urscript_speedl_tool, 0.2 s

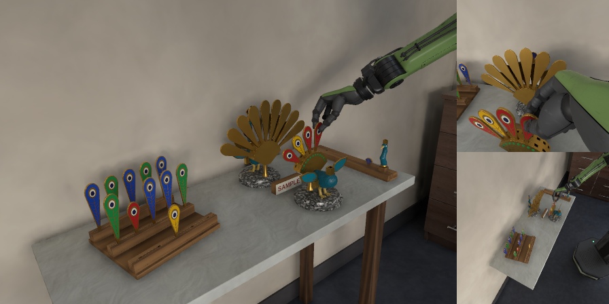R 237 322 969, -50 81 -29, -57 -6 82, 0, tips 15 39 124, 23 55 125, 7 54 126, -10 37 61. Base. Camera 1317, -2 37 93, 100 6 0

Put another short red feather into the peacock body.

speedl(in_tool([0.000, 0.000, 0.000, 0.00, 0.00, 0.00]), a=5)
rq_move(246)
set_thumb([-0.002, -0.040, 0.010])
set_index([0.002, 0.024, 0.006])
set_middle([0.001, 0.023, 0.007])
set_ring([0.000, 0.009, 0.000])
set_base([0.000, 0.000, 0.00])
